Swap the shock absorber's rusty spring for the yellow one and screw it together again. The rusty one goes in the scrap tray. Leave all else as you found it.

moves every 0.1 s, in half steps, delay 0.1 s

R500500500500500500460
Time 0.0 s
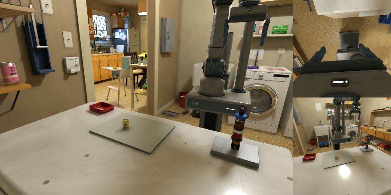C518 R589502416500600500413500550110e601439504

R497504493500504500460
R492508485500512500460
R483518463500528500466
R475530441500546500500
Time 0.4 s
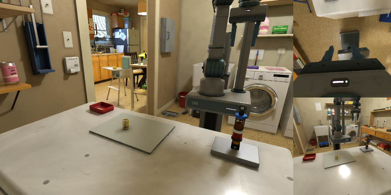C518 R588503414500600500416500555042e600440502

R466542422500560500500
R461548411500568500500
R458550406500572500500
R458550406500574500500
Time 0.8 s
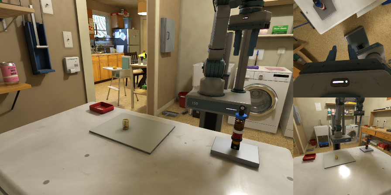C518 R581512398501600500447500585036e596441487

R456550404498576502500
R456550404498576502500
R458550404498574502500
R458550404498574500500
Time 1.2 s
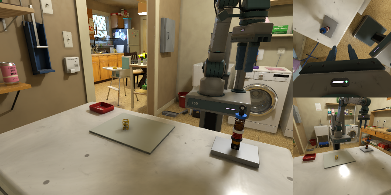C518 R573522378500600500499500600036e590448466

R459548411500570500500
R464548420500564502500
R475542439498546502500
R485532465498526502500
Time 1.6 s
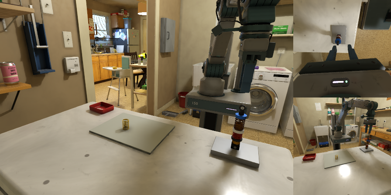C518 R565533360500600501545499589036e586461446

R492518487498512500500
R499508496
hold
hold
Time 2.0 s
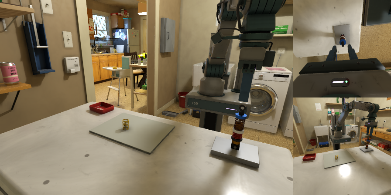C518 R564536357500600500552500585036e586465442

R500500500
R502508500
R504516503
R504526503500498500500
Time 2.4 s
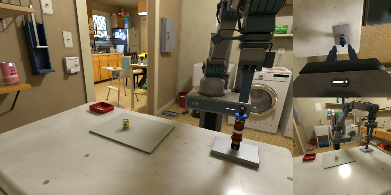C518 R564537357500600500552500585036e586465442

R502534500
R500534500
R500524500
R500510502
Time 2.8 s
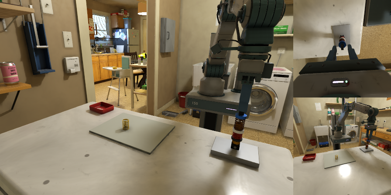C518 R564544358500600500551500586036e586466441

hold
R500500500
R500500500500500500464
hold
hold
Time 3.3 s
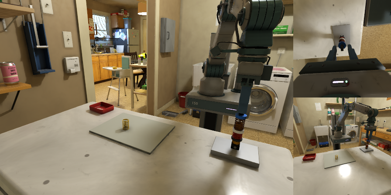C518 R564545358500600500551500586025e586466441

hold
hold
hold
R500500500500480500500
R500500500500444500500
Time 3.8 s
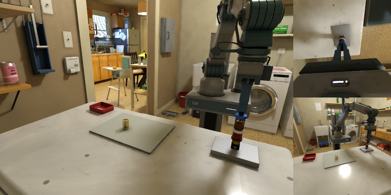C518 R564545358500600500550500586008e586466441

R500502500500414500500
R500502500500404500500
R500502500500404500500
R500504500500404500500
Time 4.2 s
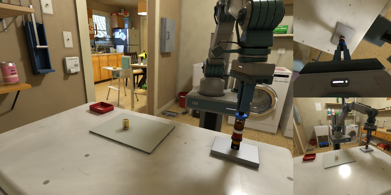C518 R564545358500600500494500600008e583466442

R500504500500404500500
R500502500500404500500
R500502500502404500500
R500502500502404500500
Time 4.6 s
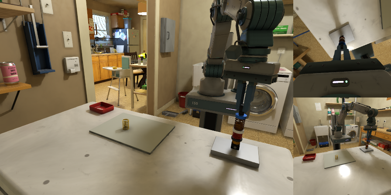C518 R564545358500600500432500573008e579466443

R500502500500404500500
R500502500500404500500
R500504500500404500500
R500504500502402500500
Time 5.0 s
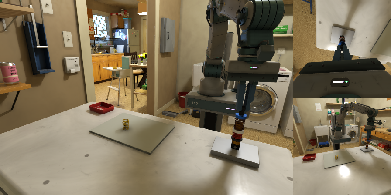C518 R564545358500600500401500513008e575466443

R500502500502402500500
R500502500500404500500
R500502500500404500500
R502502498500404500500
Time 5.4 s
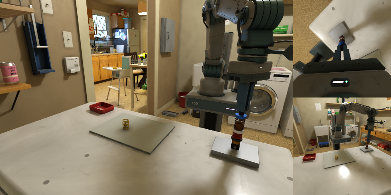C518 R564545358500600500415500447008e571467444

R502502498502404500500
R502500498502404500500
R502500500500404500500
R500502500500404498500
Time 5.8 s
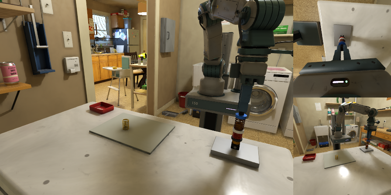C518 R564545358500600500469500405008e566469444

R500500500500404498500
R502502500500404500500
R502500498500404500500
R502500498500404498500
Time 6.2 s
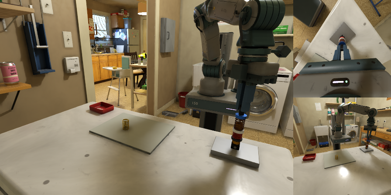C518 R564545358499600500536500407008e562471445

R502502500500404498500
R502502500500404500500
R502502500500404500500
R502502500500404500500
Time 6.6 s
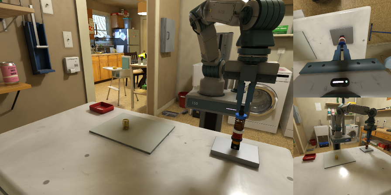C518 R564545358500600500587500451008e558473445

R502502500502428500500
R502502500502464500500
hold
hold
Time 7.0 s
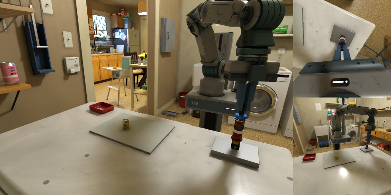C518 R564545358499600500600500491008e555475445

R500500500500500500518
hold
hold
hold
hold
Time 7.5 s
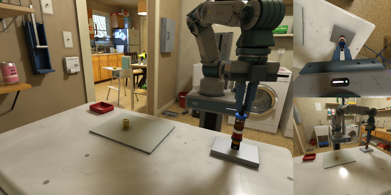C518 R564545358500600500600500491025e555476445

hold
hold
R500500500500530500500
R500502500500576500500
R502502500500606500500
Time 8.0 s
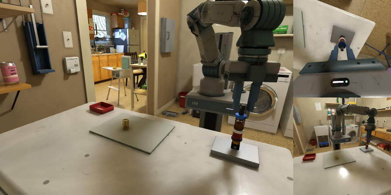C518 R564545358500600500597501477026e555475445

R500500500498616500500
R500498500498616500500
R500498500500618500500
R500500500500618500500
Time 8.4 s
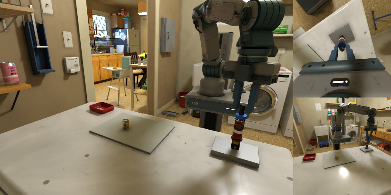C518 R565545358500600500549500413026e561472445

R500500500500616500500
R500500502500616500500
R500500500500618500500
R500500500500618500500
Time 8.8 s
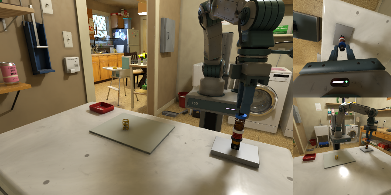C518 R565545358500600500468500405026e567469444

R500498500500616500500
R500500500500616500500e519494497
R500500500500616500500
R500500502500618500500
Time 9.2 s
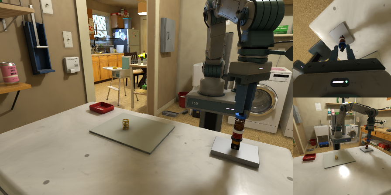C518 R565545358500600500408500460026e572467444

R500498502500618502500
R500498500500616500500
R500500500500616500500
R498500500500618500500
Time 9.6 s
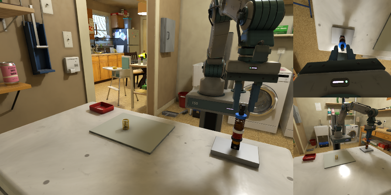C518 R565545358500600500409500541026e577466443

R500500500500618500500
R500500500500616500500
R500500500500616502500
R500498500500616502500
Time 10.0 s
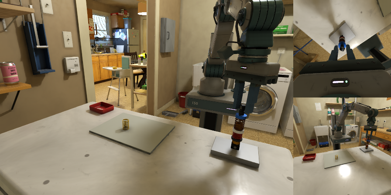C518 R564545358500600500470500595026e582466441

R500498500500618500500
R498500502500618500500
R498500500500616500500
R500500500500616502500
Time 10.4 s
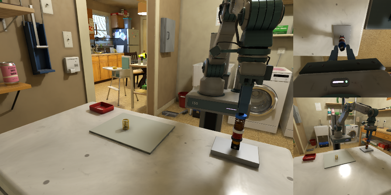C518 R564545358500600500551500586026e588466440

R500500500500616502500
R500500502500618500500
R500500500498616500500
R500500500500588500500
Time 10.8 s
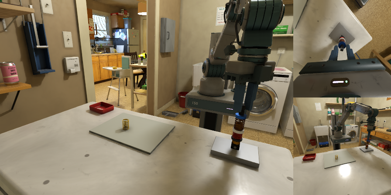C518 R564544358500600500598500520026e593467439

R502500500500542500500
R500500500500512500500
hold
hold
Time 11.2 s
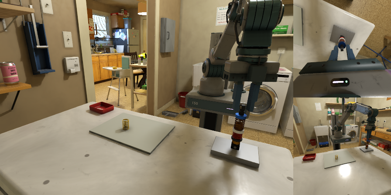C518 R564544358500600500599500490026e595467438

R500500500500498500474
hold
hold
hold
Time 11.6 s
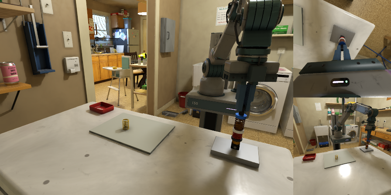C518 R564545358500600500600500491008e595467438

hold
R500500500500472500500
R500500500500426500500
R500500500500394500500e472494510
R500500500500384500500
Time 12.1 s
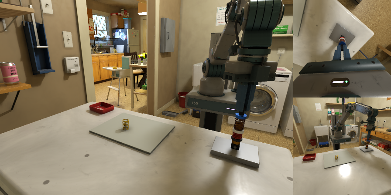C518 R564545358500600500597500524008e594467438

R500500500500384500500
R500500500500384500500
R500500500500384500500
R500500500500382500500
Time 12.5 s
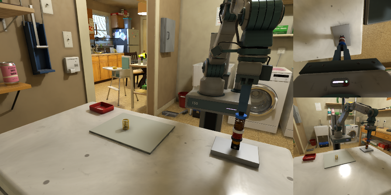C518 R564545358500600500548500588008e588466440

R500500500500382500500
R500500500502384500500
R500500500502384500500
R500500500500384500500
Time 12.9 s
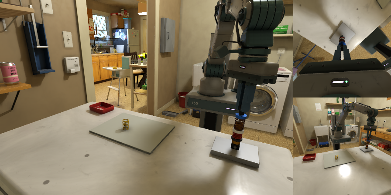C518 R564545358500600500467500594008e583465442

R500500500500382498500
R500500500502382500500
R500500500502384500500
R500500500500384500500
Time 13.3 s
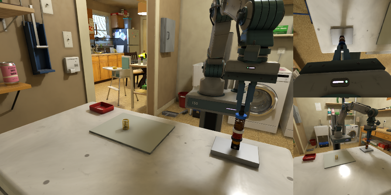C518 R564544358500600500408500538008e578466443

R500500500500384500500
R500500500502384500500
R500500500502382500500e467510503
R500500500500382500500
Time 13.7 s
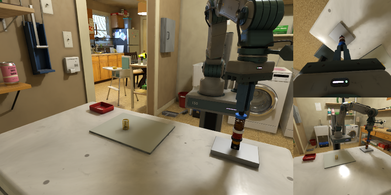C518 R564544358500600500409500458008e573467444

R500500500500384498500
R500500500500384500500
R502500500500384500500
R502500500500382500500
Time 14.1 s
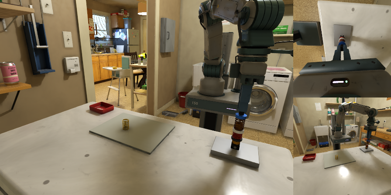C518 R564544358500600500471500404008e567468445

R502500500500382500500
R500500500500384500500
R500500500502384500500
R500500500502384500500
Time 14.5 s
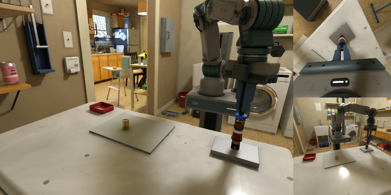C518 R564544358500600500551500414008e562471445

R500500500500392500500
R500500500500404498500
R500500500500424498500
R500500500500446500518
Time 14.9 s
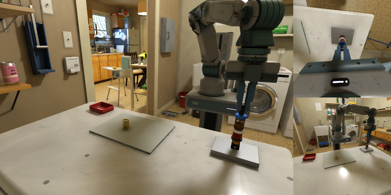C518 R564544358500600500596500471008e557474445

R500500500500468500500
hold
hold
hold
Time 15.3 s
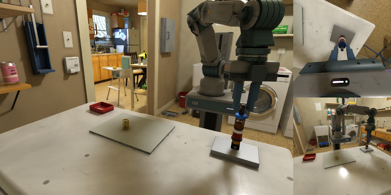C518 R564544358500600500600500491026e555475445

R502500500500530500500e502502498
R502500500500574500500
R500500500500606500500
R500498500500616500500
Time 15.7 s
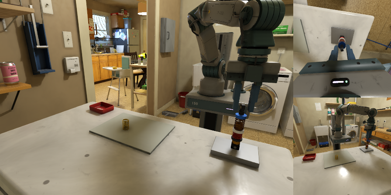C518 R564545358500600500591500458026e556475445

R500500500500618500500
R500500500500618500500
R500498500500616500500
R500498502500616500500
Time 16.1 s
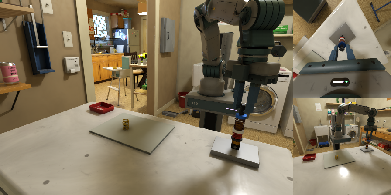C518 R565545358500600500530500404026e562471445

R500500500500618500500
R500500500500618500500
R500500500500616500500
R500498502500616502500
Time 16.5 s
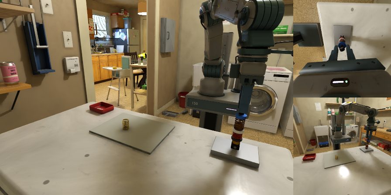C518 R564545358500600500449500414026e568469444

R500500500500616500500
R500500500500618500500
R500500500500618500500e519494495
R500500500500616500500
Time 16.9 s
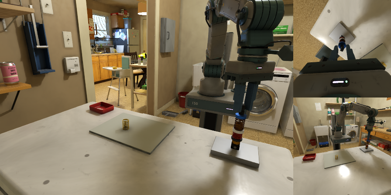C518 R564544358500600500402500481026e574467444

R500500500500616500500
R500500500500618500500
R500498500500618500500
R498500502500616500500
